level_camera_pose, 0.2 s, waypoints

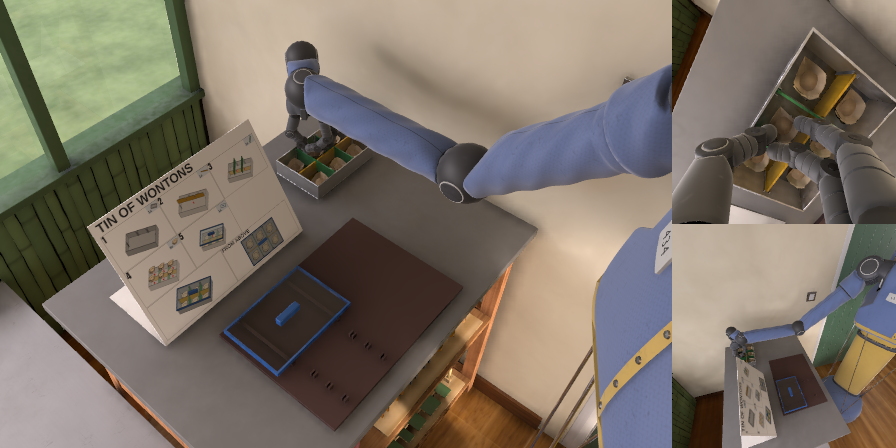R -54 1119 1274, 9 100 -4, 98 -10 -20, 4, tips 0 -21 177, 15 22 179, -15 -10 161. Base. Camera 1171, 0 74 67, 100 0 0
R487780568509600496598490480004t500500500i500500500m500500500 B500500500

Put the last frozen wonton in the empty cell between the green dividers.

R486780568508600495598491481011t500496498i500507500m500499500
